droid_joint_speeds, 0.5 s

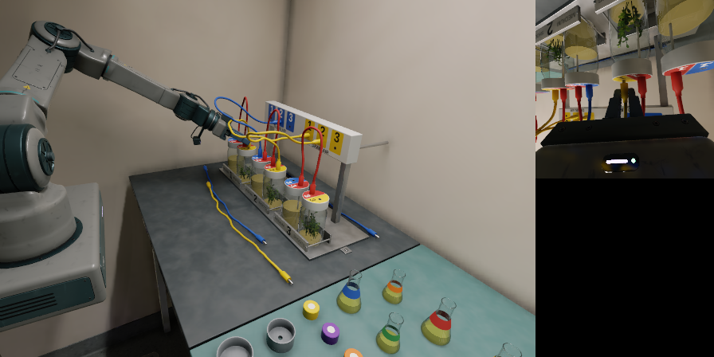R joints -84 63 -63 103 -21 11 93, 626 286 172, 83 -27 -49, 30 95 -1, 12. Torso joints 596. Base. Camera 231 -598 495, 44 79 -43, 89 -46 6

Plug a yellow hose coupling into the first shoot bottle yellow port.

[0.03, 0.00, 0.03, -0.01, 0.00, 0.00, -0.01, 1.00, -0.001, 0.000, 0.000, 0.000]
